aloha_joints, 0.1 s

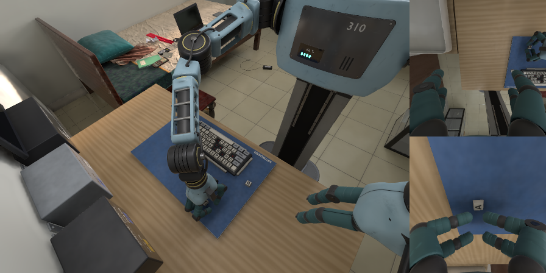R joints 82 15 -103 58 -77 63 41, 573 -42 31, 1 26 -97, -100 2 -1, 13, tips 19 -15 109, 19 15 109, -19 15 109, -19 -15 109. L joints 113 40 -98 83 -73 99 -48, 524 212 296, 0 0 -100, 0 -100 0, 112, tips 19 66 131, 19 -66 131, -19 -66 131, -19 66 131. Torso joints 689. Base. Camera 682 110 606, -40 -47 -79, -68 73 -9
[1.975, 0.704, -1.715, 1.440, -1.282, 1.729, -0.834, 1.00, 0.019, 0.066, 0.131, 0.019, -0.066, 0.131, -0.019, -0.066, 0.131, -0.019, 0.066, 0.131, 1.433, 0.262, -1.801, 1.016, -1.346, 1.092, 0.708, 0.12, 0.019, -0.015, 0.109, 0.019, 0.015, 0.109, -0.019, 0.015, 0.109, -0.019, -0.015, 0.109, 0.689, 0.000, 0.000, 0.000]

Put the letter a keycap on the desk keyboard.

[1.975, 0.704, -1.715, 1.440, -1.282, 1.729, -0.834, 1.00, 0.019, 0.066, 0.131, 0.019, -0.066, 0.131, -0.019, -0.066, 0.131, -0.019, 0.066, 0.131, 1.421, 0.258, -1.797, 1.001, -1.342, 1.085, 0.694, 0.11, 0.019, -0.014, 0.109, 0.019, 0.014, 0.109, -0.019, 0.013, 0.108, -0.019, -0.013, 0.108, 0.689, 0.000, 0.000, 0.000]
